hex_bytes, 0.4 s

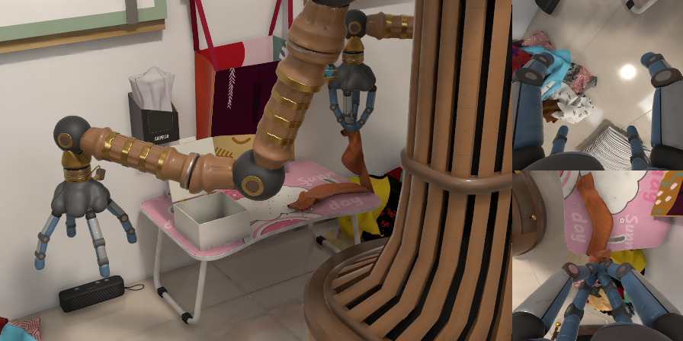R 253 732 2041, 0 100 0, 33 0 94, 4, tips 0 -11 180, 11 1 179, 1 12 180, -14 1 181. L -406 849 1547, 0 100 0, 85 0 52, 195, tips 0 110 179, 110 0 179, 0 -110 179, -110 0 179. Base. Camera 1197, -1 39 92, 100 2 0

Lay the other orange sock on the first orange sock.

90372C8697C77F1A69FFF8008008008008008008008008008008008008017FE804800800800000800800800800800800800800800800800800800800800
